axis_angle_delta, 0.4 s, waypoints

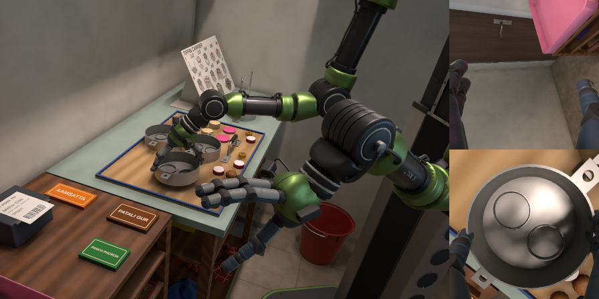R 572 -264 65, 10 -22 -97, -95 -32 -3, 126, tips 0 -72 146, 12 81 143, -12 81 142. L 566 317 324, 92 18 -34, -33 -6 -94, 126, tips 0 75 145, 12 -74 147, -12 -74 147. Base. Camera 672 670 663, -22 -84 -49, -97 19 12

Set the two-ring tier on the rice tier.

right position: -6.6 -11.7 7.0; gripper: 12.1; thumb: 0.0 4.0 0.6; index: 0.0 -3.1 0.9; middle: 0.0 -2.9 0.9
left position: -0.1 0.0 0.0
base: 0.0 0.0 0.0
